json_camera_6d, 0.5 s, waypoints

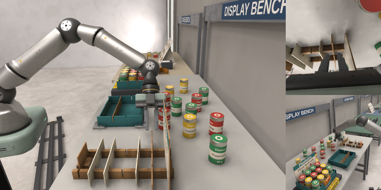R 32 116 692, 2 97 -23, 100 -4 -6, 22. Base. Camera 449, -5 -93 -36
{"arm": {"position": [0.032, 0.116, 0.692], "rotation": [0.068, 0.229, 0.971, 0.997, -0.035, -0.062], "gripper": 0.022}, "base": [0.000, 0.000, 0.000]}

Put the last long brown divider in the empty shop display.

{"arm": {"position": [0.033, 0.143, 0.702], "rotation": [0.067, 0.230, 0.971, 0.998, -0.035, -0.061], "gripper": 0.022}, "base": [0.000, 0.000, 0.000]}
